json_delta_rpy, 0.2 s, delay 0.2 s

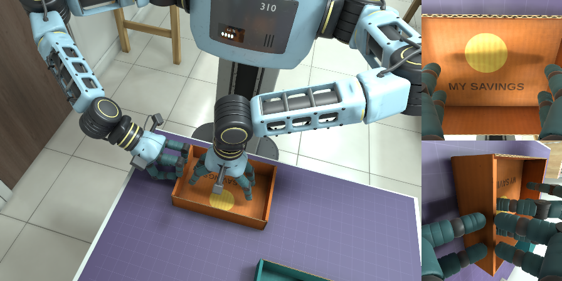R 440 -58 46, -1 81 -58, -1 58 81, 7, tips 19 -13 109, 19 10 109, -19 11 110, -19 -13 109. L 438 33 44, 0 -1 -100, 1 -100 0, 112, tips 19 67 130, 19 -65 131, -19 -65 131, -19 67 131. Base. Camera 787 74 677, -58 -13 -81, -28 96 5

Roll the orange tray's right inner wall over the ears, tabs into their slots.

{"right": {"position": {"x": -7.7, "y": -23.2, "z": 28.1}, "rotation": {"roll": -10.0, "pitch": -0.2, "yaw": 0.0}, "grip": 0.28, "thumb": {"thumb_x": 0.0, "thumb_y": -4.9, "thumb_z": 0.1}, "index": {"index_x": 0.0, "index_y": 4.9, "index_z": -1.2}, "middle": {"middle_x": 0.0, "middle_y": 4.9, "middle_z": -0.5}, "ring": {"ring_x": 0.0, "ring_y": -4.9, "ring_z": 0.1}}, "left": {"position": {"x": -6.9, "y": 26.3, "z": 34.7}}}
